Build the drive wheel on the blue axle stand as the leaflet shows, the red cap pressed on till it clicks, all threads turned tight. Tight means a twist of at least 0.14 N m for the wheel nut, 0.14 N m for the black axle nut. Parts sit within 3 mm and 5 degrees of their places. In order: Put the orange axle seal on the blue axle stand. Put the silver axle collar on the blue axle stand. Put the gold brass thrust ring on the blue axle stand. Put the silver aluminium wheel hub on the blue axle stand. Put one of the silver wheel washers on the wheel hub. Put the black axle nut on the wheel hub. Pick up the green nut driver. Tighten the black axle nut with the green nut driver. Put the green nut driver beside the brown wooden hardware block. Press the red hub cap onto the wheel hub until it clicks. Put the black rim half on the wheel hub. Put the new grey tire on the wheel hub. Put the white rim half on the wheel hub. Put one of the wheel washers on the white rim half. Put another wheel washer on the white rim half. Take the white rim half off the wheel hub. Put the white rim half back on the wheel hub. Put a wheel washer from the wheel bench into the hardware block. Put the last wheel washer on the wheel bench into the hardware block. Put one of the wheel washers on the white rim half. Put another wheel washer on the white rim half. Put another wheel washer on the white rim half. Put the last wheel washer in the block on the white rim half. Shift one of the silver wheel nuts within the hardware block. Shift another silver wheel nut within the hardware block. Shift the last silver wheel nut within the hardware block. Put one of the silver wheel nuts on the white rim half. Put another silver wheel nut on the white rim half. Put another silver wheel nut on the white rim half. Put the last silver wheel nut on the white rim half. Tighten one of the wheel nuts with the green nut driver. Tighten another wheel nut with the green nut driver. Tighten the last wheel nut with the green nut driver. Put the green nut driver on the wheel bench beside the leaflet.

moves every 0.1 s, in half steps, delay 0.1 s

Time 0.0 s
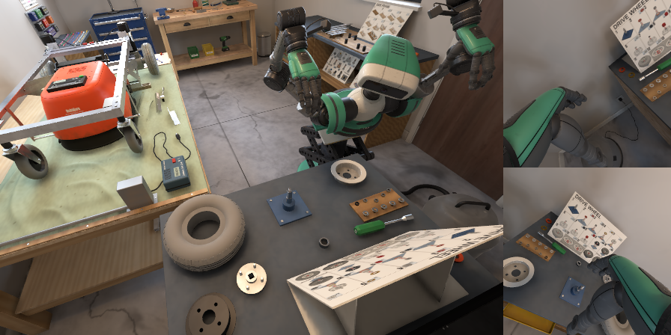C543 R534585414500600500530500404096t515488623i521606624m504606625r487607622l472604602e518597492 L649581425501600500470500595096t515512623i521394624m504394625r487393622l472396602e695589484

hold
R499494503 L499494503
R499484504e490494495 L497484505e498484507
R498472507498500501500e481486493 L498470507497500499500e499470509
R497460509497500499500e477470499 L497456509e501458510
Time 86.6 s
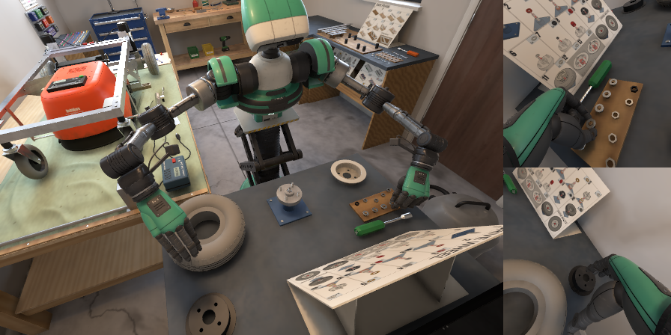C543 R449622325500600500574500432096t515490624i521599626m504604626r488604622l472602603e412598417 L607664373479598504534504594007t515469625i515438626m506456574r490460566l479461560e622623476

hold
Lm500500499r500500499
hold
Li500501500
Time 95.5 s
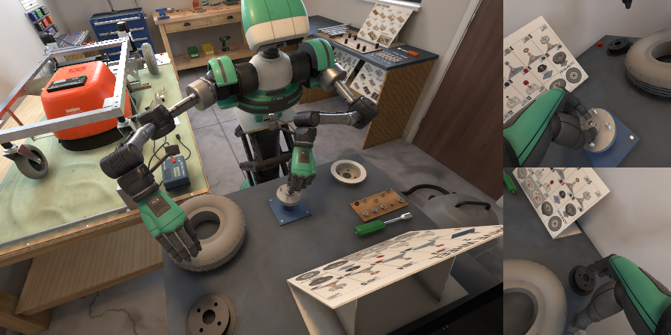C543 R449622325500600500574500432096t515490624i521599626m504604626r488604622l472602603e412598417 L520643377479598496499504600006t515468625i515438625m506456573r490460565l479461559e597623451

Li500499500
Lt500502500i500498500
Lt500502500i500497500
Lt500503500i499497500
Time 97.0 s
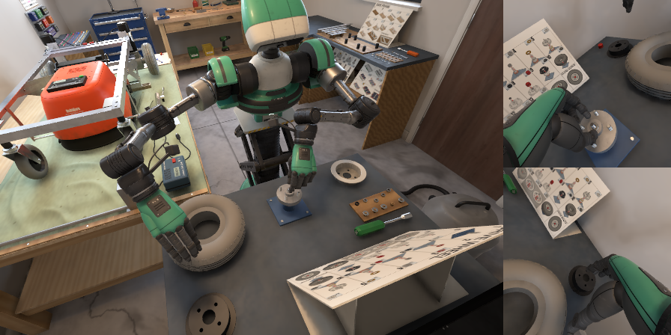C543 R449622325500600500574500432096t515490624i521599626m504604626r488604622l472602603e412598417 L520639377479598496499504600012t514472625i515434626m506456574r490460566l478461560e597622450

L500486500
hold
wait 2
Lt500502500i499497500
Lt500510502i499488502
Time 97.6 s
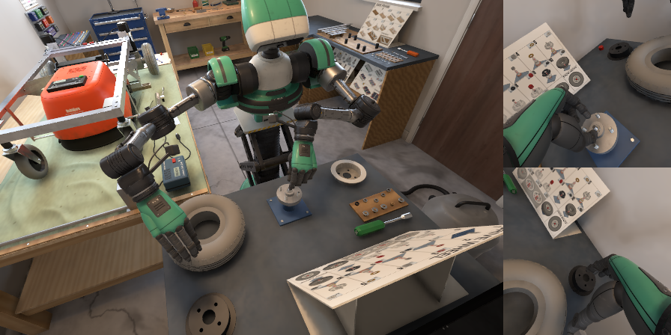C543 R449622325500600500574500432096t515490624i521599626m504604626r488604622l472602603e412598417 L520637377479598496499504600012t514472625i515434626m506456574r490460566l478461560e596620449

Lt500523502i499474502
Lt501531500i500468499
Lt501529497i501474496
hold
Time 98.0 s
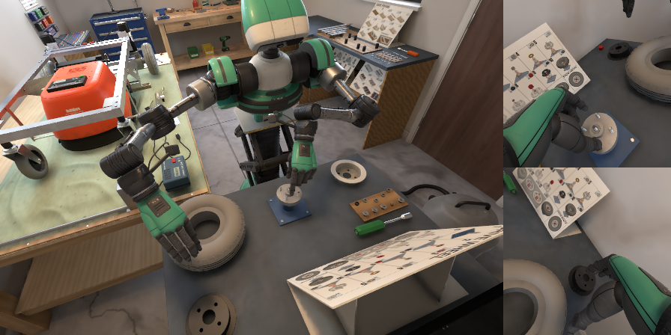C543 R449622325500600500574500432096t515490624i521599626m504604626r488604622l472602603e412598417 L520637377479598496499504600047t514494627i514408627m506456574r490460566l478461560e596620449

hold
Lt500503499
hold
hold
hold
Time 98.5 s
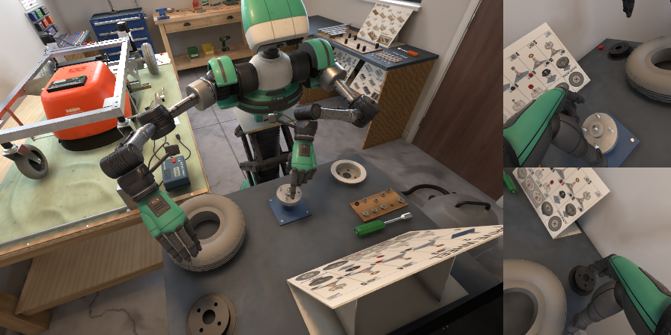C543 R449622325500600500574500432096t515490624i521599626m504604626r488604622l472602603e412598417 L520637377479598496499504600072t515512623i515395624m506456574r490460566l478461560e596620449

L502496501t500498501i500501500
L508482501500502500500t500489501i500506501
L517468501t500485501i500510501
L541474500500504496500i500510500
L566490502501508492500i500507498e541486522
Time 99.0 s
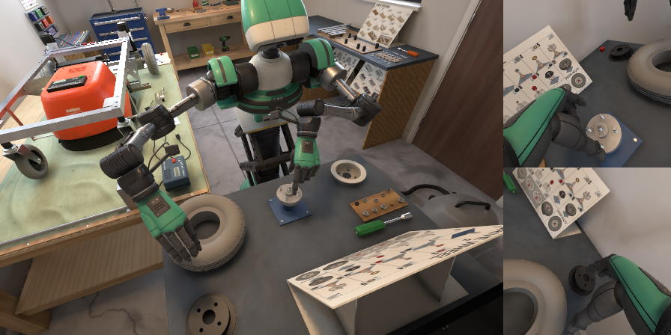C543 R449622324500600500574500432096t515490624i521599626m504604626r488604622l472602603e412598417 L523633377480598496500504600054t515499626i515405626m506456574r490460566l478461560e597619449

L589506501502510490500t500498497i500509490e552492536
L600516501501510492500t500494493i500512483e554498543
L600530501502510490500t501489484i501510484e549504547
L598540501502510490500t500490485i501509492e545506548
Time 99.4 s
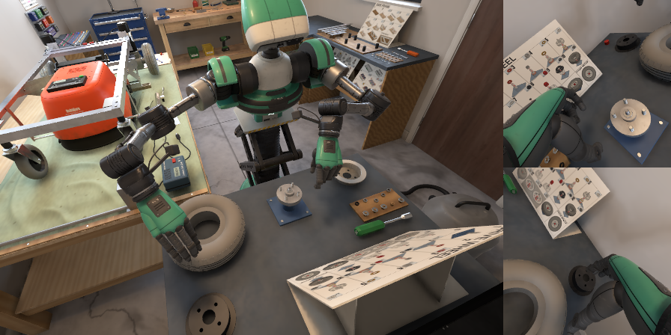C543 R449622325500600500574500432096t515490624i521599626m504604626r488604622l472602603e412598417 L541634377486599498507503600038t516492620i515421612m506456574r490460566l478461560e607617455

L594546499502510490500t500491489i501510498
L593550501502510490500t501490496
L593550501500510489500i501505500
R500498500 L592550503500510489500t501494500i501503500
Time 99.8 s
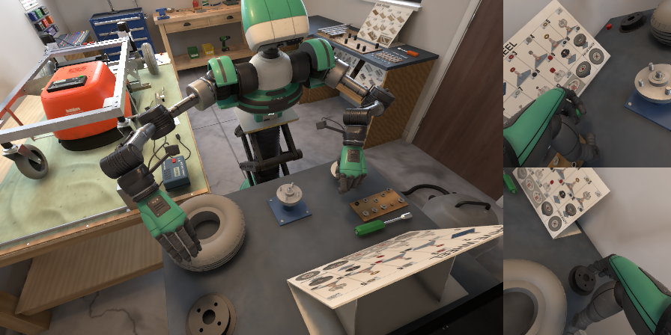C543 R449622324500600500574500432096t515490624i521599626m504604626r488604622l472602603e412598417 L561644376493600500515501599020t517478607i517431608m506456574r490460566l478461560e616619465

L586550502500508489500t499502499i500502499
L574552501501506492500t500496498i501509497m500501498r500500498l501500498
L548550501501504494500t500498500i500501500m500501500r500500501l501500500
L522544501m500500501r500500501
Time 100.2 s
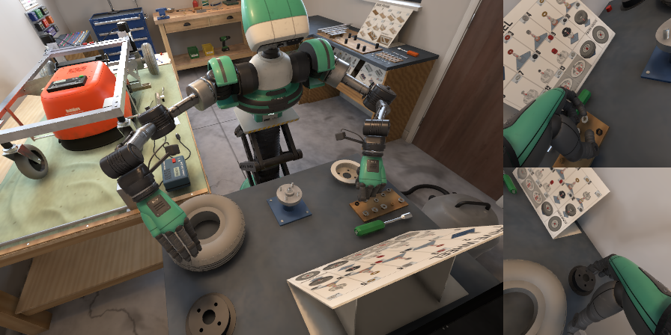C543 R449622324500600500574500432096t515490624i521599626m504604626r488604622l472602603e412598417 L578655375499600501521500598013t517474606i518437606m506457573r490460565l479461559e621621473

L506526501t500499500i500500501m500500501r500500501
Lt500499500i499499500m500500501
L500500500i500499500
hold
L497502501
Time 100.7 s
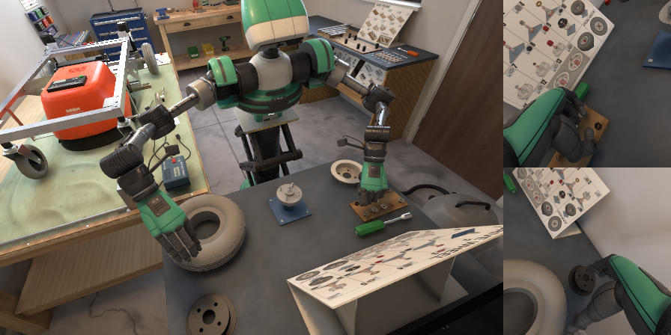C543 R449622324500600500574500432096t515490624i521599626m504604626r488604622l472602603e412598417 L580660375500600500521500598012t517472606i518435607m506457574r490460566l479461559e621622474

L497512501
L497522503499502502500
L498528504
L501530503
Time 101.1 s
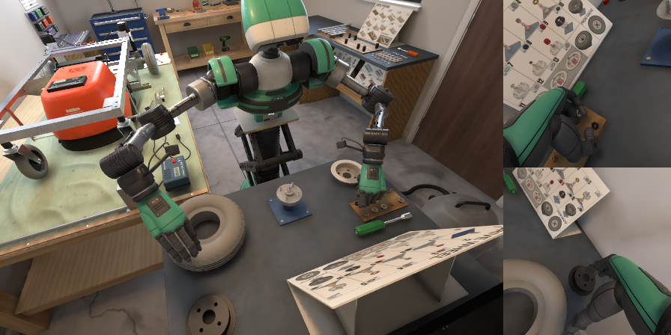C543 R449622324500600500574500432096t515490624i521599626m504604626r488604622l472602603e412598417 L579663376500600500522500598012t517472606i518434608m506457574r490460566l479461559e621623475

L500526500
L500520500e501500503
hold
hold
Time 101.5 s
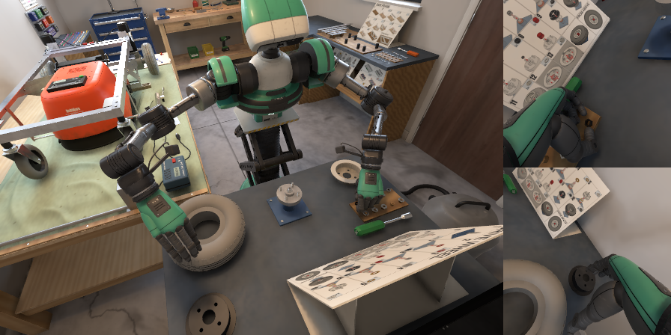C543 R449622324500600500574500432096t515490624i521599626m504604626r488604622l472602603e412598417 L579668376499600500522500598012t517472606i518434608m506457574r490460566l479461559e621625476

hold
Lt500495500i500505500
hold
Li500505500
Li501505500
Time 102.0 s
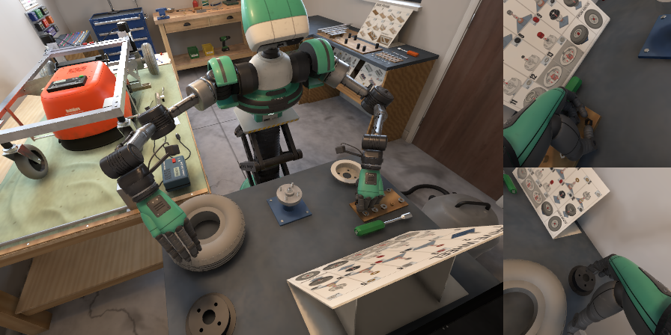C543 R449622324500600500574500432096t515490624i521599626m504604626r488604622l472602603e412598417 L579668376499600500522500598006t517468606i518438608m506457574r490460566l479461559e621625476

Lt501499500i501505500
Lt501498500i501505500
Lt500497500i500505500
Lt500500499i500501499
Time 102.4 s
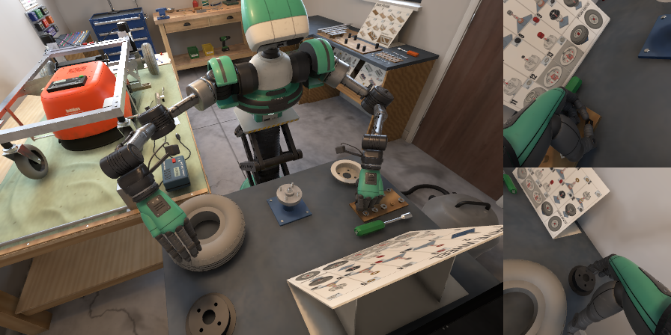C543 R449622324500600500574500432096t515490624i521599626m504604626r488604622l472602603e412598417 L579668376499600500522500598002t518467607i519443608m506457574r490460566l479461559e621625476

L499502502t500497498i500503498m500500498r500500498l500500499
Li501503497m500500497r500500497l500500497
L500500500t501496498i501504498m500500497
Lm500500497r500500497l501500497
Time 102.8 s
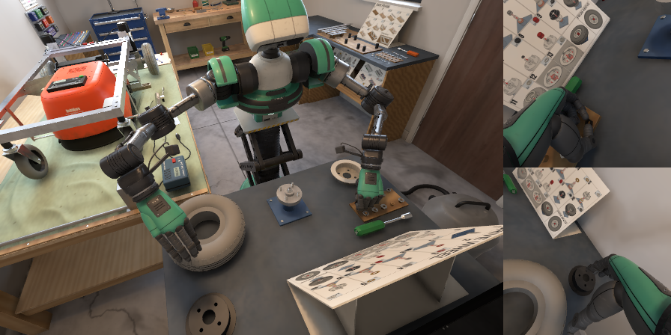C543 R449622324500600500574500432096t515490624i521599626m504604626r488604622l472602603e412598417 L579668376499600500522500598002t517467606i519443608m506457572r490460564l479461557e621625476

Lm500500497r500500497
Lm500500497l500499498
Lm500500497r500500497l500499498
hold
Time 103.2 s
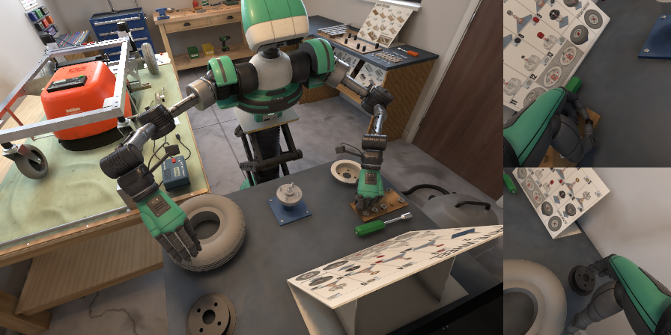C543 R449622324500600500574500432096t515490624i521599626m504604626r488604622l472602603e412598417 L579668376499600500522500598002t518466606i519443608m506457568r491460561l479460555e621625476

Lm500500497r499499498l500499498
hold
hold
L500498500m500499499r500499499
L500496500
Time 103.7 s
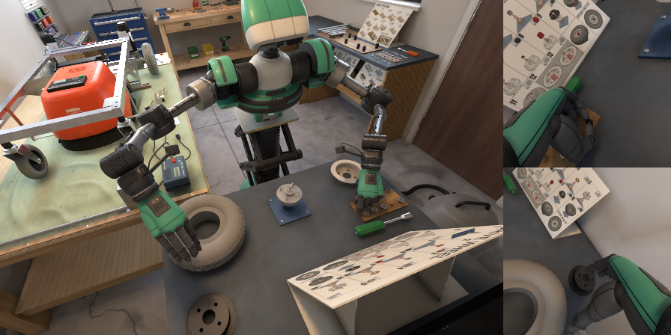C543 R449622324500600500574500432096t515490624i521599626m504604626r488604622l472602603e412598417 L579668376499600500522500598002t518466606i519443608m506457565r490459558l478459553e621625476

L500494500
L500490500
L500480500
L499470502
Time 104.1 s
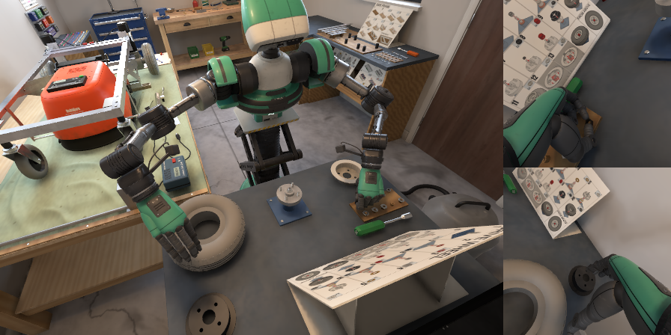C543 R449622324500600500574500432096t515490624i521599626m504604626r488604622l472602603e412598417 L579667376499600500522500598002t518466606i519443608m506456564r490458558l479459552e621624476

L499464502
L496460500
L485452500
L470446500
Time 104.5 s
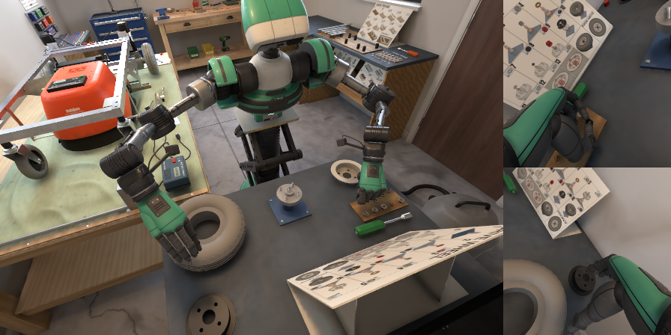C543 R449622324500600500574500432096t515490624i521599626m504604626r488604622l472602603e412598417 L578659376499600500522500598002t518466606i519443608m506456564r490458558l479459552e622622475

L444448498
L423452497
L408456497
L404456496
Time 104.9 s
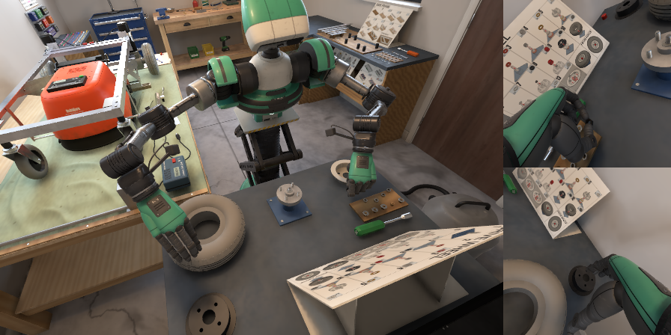C543 R449622324500600500574500432096t515490624i521599626m504604626r488604622l472602603e412598417 L566649376499600500522500598002t518466606i519443608m506456564r490458558l479459552e619620469

L403456497e463484445
L405456498e460480446
L405458498
L403458497
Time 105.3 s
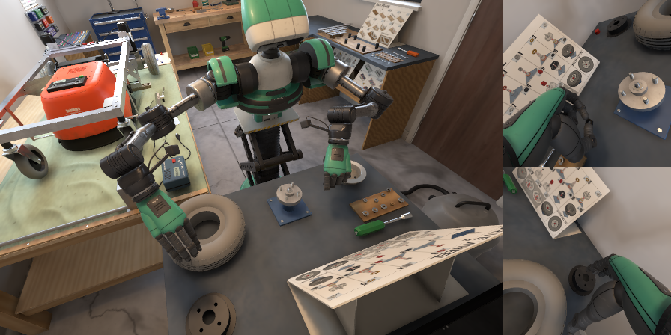C543 R449622324500600500574500432096t515490624i521599626m504604626r488604622l472602603e412598417 L546640376500600500522500598002t518466606i519443608m506456564r490458558l479459552e611617458

L403470497
L406484496
L421506496
L442524499
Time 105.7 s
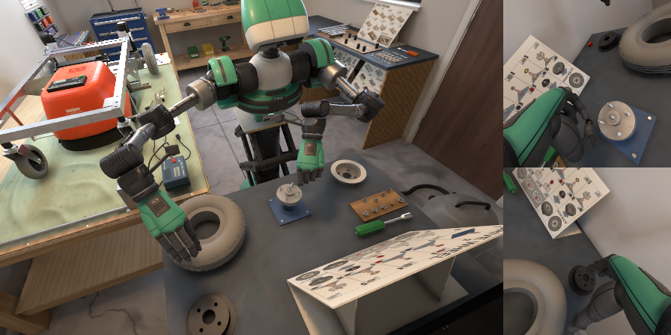C543 R449622324500600500574500432096t515490624i521599626m504604626r488604622l472602603e412598417 L526635376500600500522500598002t518466606i519443608m506456564r490458558l479459552e599615448

L469536502
L487534501
L497520501
L500508500
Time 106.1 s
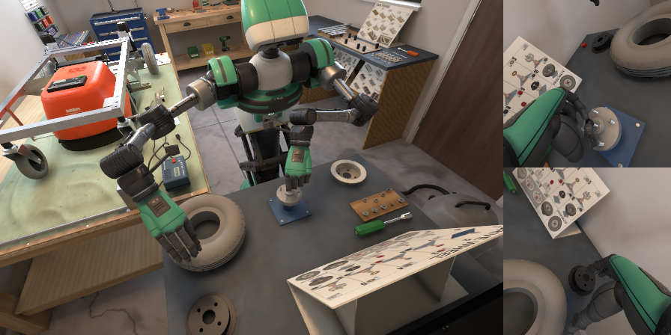C543 R449622324500600500574500432096t515490624i521599626m504604626r488604622l472602603e412598417 L520641376500600500522500598002t518466606i519443608m506456564r490458558l479459552e593617447

hold
hold
L500500500
L501502498t499497498i501505497r500499500
L501504498
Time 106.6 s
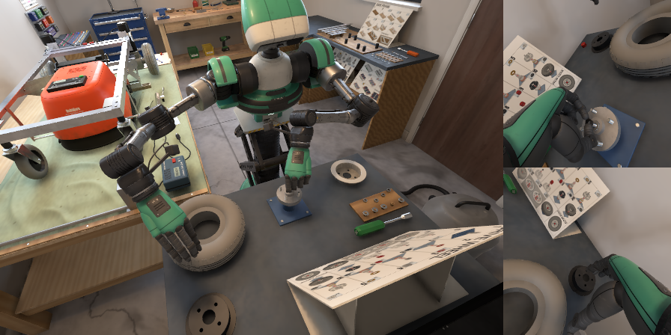C543 R449622324500600500574500432096t515490624i521599626m504604626r488604622l472602603e412598417 L520642376500600500522500598002t518466606i519443608m506456564r490458558l479459552e593618447

L500504500
L500504500
L502504501
L502504501
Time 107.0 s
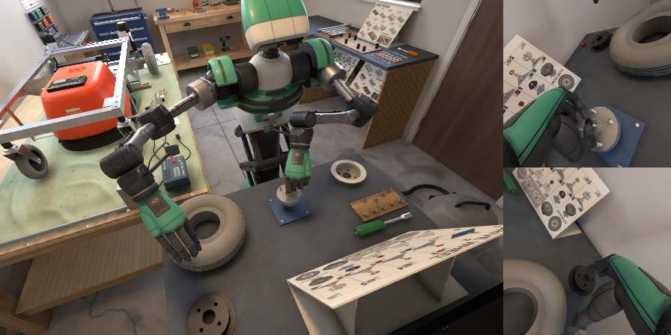C543 R449622324500600500574500432096t515490624i521599626m504604626r488604622l472602603e412598417 L520643376500600500522500598002t517466606i519443608m506456564r490458558l479459552e593618447

hold
L500504500
L500506500
L500508500
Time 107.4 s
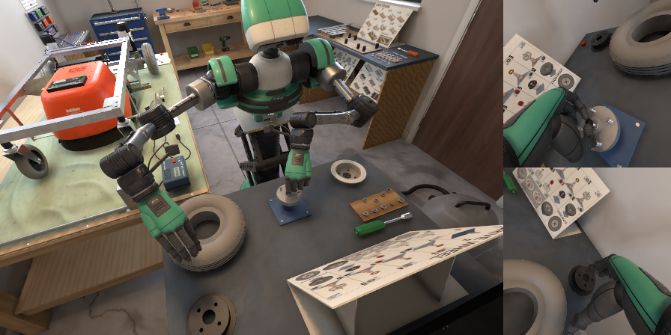C543 R449622324500600500574500432096t515490624i521599626m504604626r488604622l472602603e412598417 L520644376500600500522500598002t517466606i519443608m506456564r490458558l479459552e593618447

L500506500
hold
hold
hold
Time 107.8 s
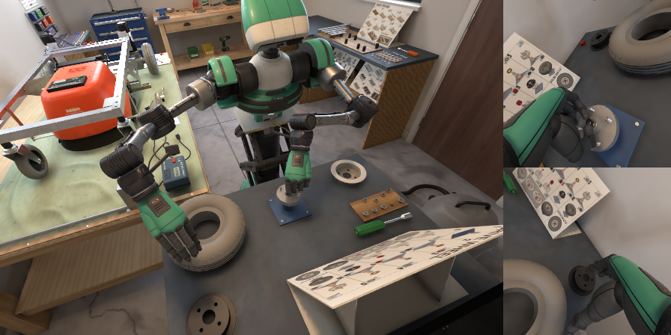C543 R449622324500600500574500432096t515490624i521599626m504604626r488604622l472602603e412598417 L521645376500600500522500598002t517466607i519443608m506456564r490458558l479459552e593619447

L500494500
L500488500e503488497
L499482502
L498484506t501497499i500502500
L494486508
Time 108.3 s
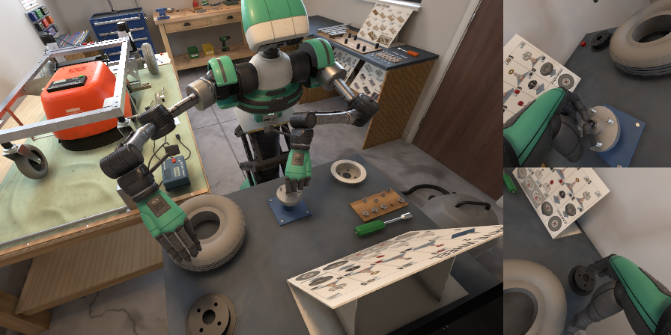C543 R449622324500600500574500432096t515490624i521599626m504604626r488604622l472602603e412598417 L521643376500600499522501598000t517464605i520447605m506456564r490458558l479459552e594617447

L494488508t500497502i499501502m500501510r500502508l500502507
Lt500497502
L498498504t500497501i500501501
Lt500496500r500500502
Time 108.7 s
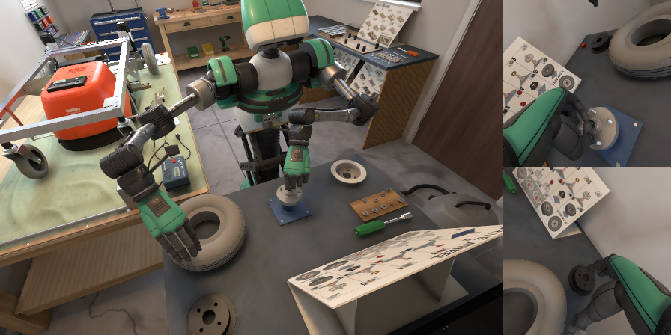C543 R449622324500600500574500432096t515490624i521599626m504604626r488604622l472602603e412598417 L520641377500600499522501598000t518461606i519448608m507457572r490460564l478461558e594617447

Lt500498499i500502499m500499500
Lt500498498i500503498m500500497r500500498l501499498
Lm500500498l501500498
Lt500501499i500499499
Lt500507500i499492500m500500501r500500501l500500501
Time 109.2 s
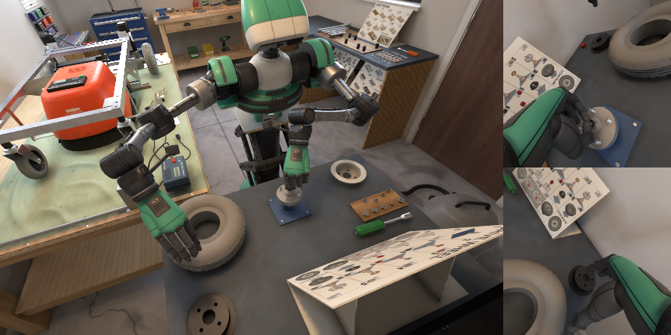C543 R449622324500600500574500432096t515490624i521599626m504604626r488604622l472602603e412598417 L520641378500600500522501598000t517460606i519448607m507457572r490460564l479461558e594617447

Lt500510501i498487501m500500502r500500502l500500502
Lt500511502i498488501
Li499493500
Lt500503500
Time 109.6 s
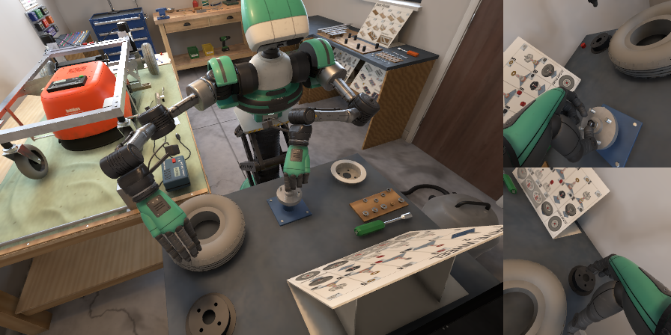C543 R449622324500600500574500432096t515490624i521599626m504604626r488604622l472602603e412598417 L520641378500600500522500598010t517471607i517435608m507457574r490460566l479461559e594617447

hold
Lt500500499
hold
L500498500
L500490500
L499480502
L499472502
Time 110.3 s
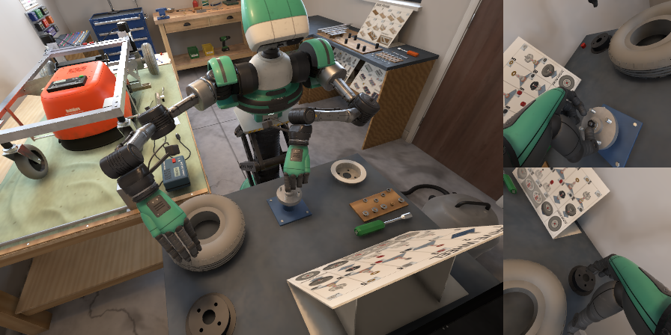C543 R449622324500600500574500432096t515490624i521599626m504604626r488604622l472602603e412598417 L520640378500600500522500598012t517472606i517434608m507457574r490460566l479461559e594616446

L500470500
L500480500
hold
hold
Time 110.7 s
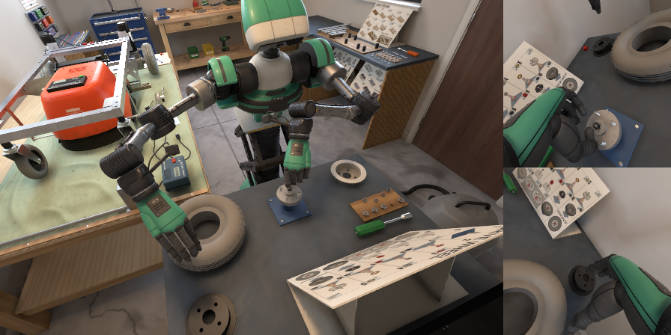C543 R449622324500600500574500432096t515490624i521599626m504604626r488604622l472602603e412598417 L520635378500600499522501598012t517472606i517434608m507457574r490460566l479461559e593614446

hold
Lt500500501i500499502
Lt500506508i498492510
Lt501519517i497478517
Lt501530516i498471514
Lt501530508i500472505
Lt498520500
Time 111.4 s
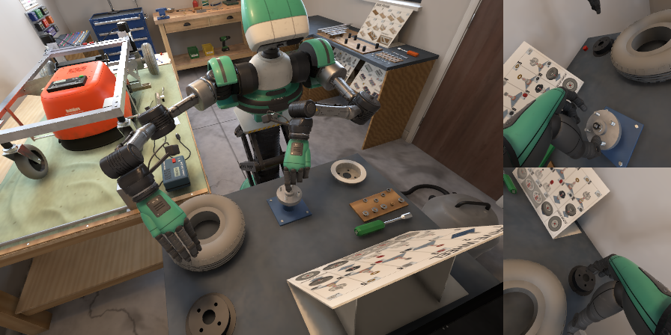C543 R449622324500600500574500432096t515490624i521599626m504604626r488604622l472602603e412598417 L519635378500600500522501598042t518491623i514411625m507457574r490460566l479461559e593614445

Lt497510498i501492498
hold
Li500499500
Lt499501500
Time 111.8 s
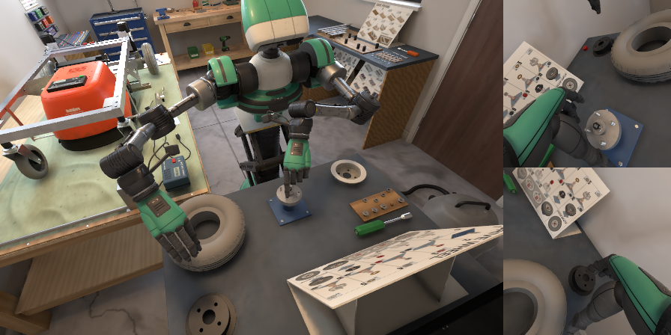C543 R449622324500600500574500432096t515490624i521599626m504604626r488604622l472602603e412598417 L519635378500600500522501598071t515512623i515394624m507457574r490460566l479461559e593614445

hold
L502496501t500493502i500502501
L507486499500498500500t500488502i500507502
L516476494500496500500t500489501i500511502
L535480485500492500500t500490500i500512501
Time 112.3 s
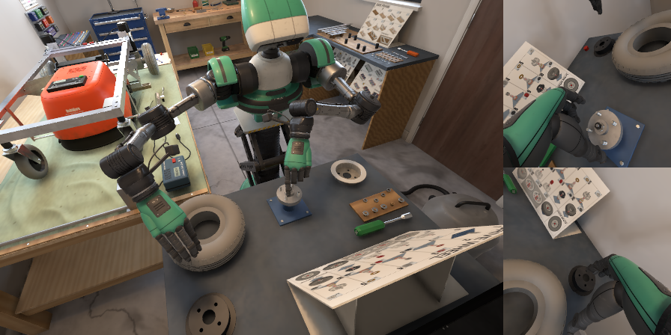C543 R449622324500600500574500432096t515490624i521599626m504604626r488604622l472602603e412598417 L520634377500600500521501598060t515503625i515399625m507457574r490460566l479461559e593614445

L557492474500486500500t500491500i500511500
L578506466500482500500t500490499i500509499
L591516461500478500500t500490500i500510500
L593526462500476500500t500495500i500506500
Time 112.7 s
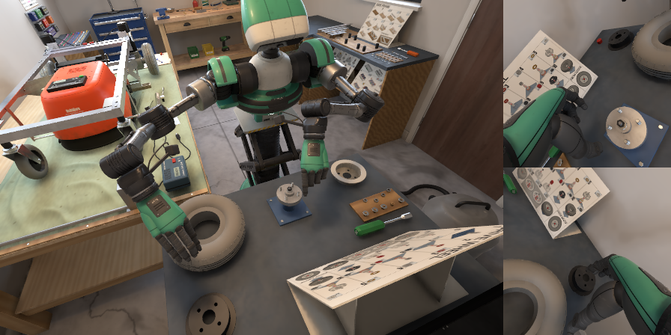C543 R449622324500600500574500432096t515490624i521599626m504604626r488604622l472602603e412598417 L533633371500600500511500599041t515491624i515414625m507457574r490460566l479461559e597613447

L591534461500476500500t500493500i500509500
L588540462500478500500t500501500i500501500e520504515
L586544463500478500500t500498500i500503500
L586544463500476500500t500494499i500508499
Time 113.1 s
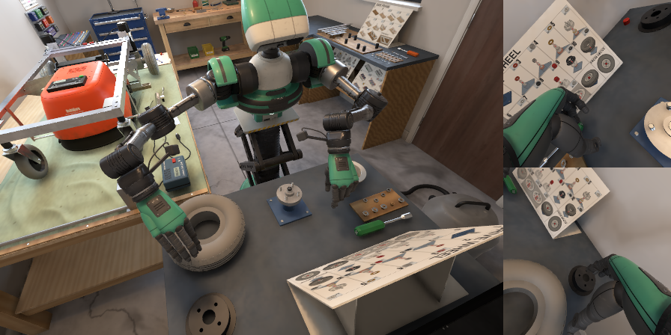C543 R449622324500600500574500432096t515490624i521599626m504604626r488604622l472602603e412598417 L551640362499600500494500600032t515486625i515421626m507457574r490460566l479461559e601614450

L586544463501476498500t501481497i501520496m500500497r500500498l500500498
L583540464499478497500t500499500i499500500m500500501r500500501l500500501
L578540466498480499500i500492501r500500501l500500501
L561532474500484500500
